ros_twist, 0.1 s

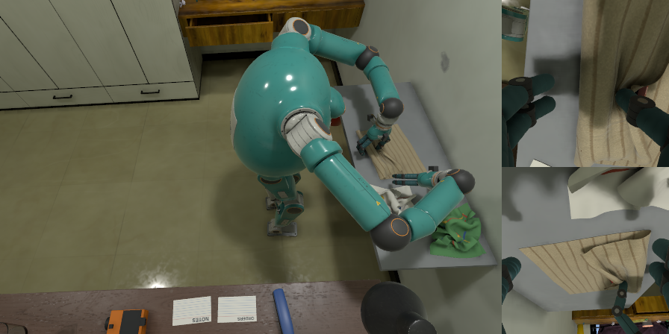R 447 -234 903, -1 53 -85, -100 0 1, 119, tips 0 -69 145, 12 68 147, -12 67 147. L 338 -67 866, -1 -2 -100, 97 22 -1, 55, tips 0 37 145, 12 -36 147, -12 -35 147. Base. Camera -124 -741 1840, -3 53 -85, 100 -2 -5

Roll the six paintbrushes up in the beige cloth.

right_twist: {linear: {x: 0.000, y: 0.000, z: 0.000}, angular: {x: 0.00, y: 0.00, z: 0.00}}
right_gripper: {position: 0.119}
right_thumb: {thumb_x: 0.000, thumb_y: 0.000, thumb_z: 0.000}
right_index: {index_x: 0.000, index_y: 0.000, index_z: 0.000}
right_middle: {middle_x: 0.000, middle_y: 0.000, middle_z: 0.000}
left_twist: {linear: {x: -0.024, y: -0.004, z: 0.000}, angular: {x: 0.00, y: 0.00, z: 0.00}}
left_gripper: {position: 0.055}
left_thumb: {thumb_x: 0.000, thumb_y: 0.000, thumb_z: 0.000}
left_index: {index_x: 0.000, index_y: 0.000, index_z: 0.000}
left_middle: {middle_x: 0.000, middle_y: 0.000, middle_z: 0.000}
cmd_vel: {linear: {x: 0.000, y: 0.000}, angular: {z: 0.00}}
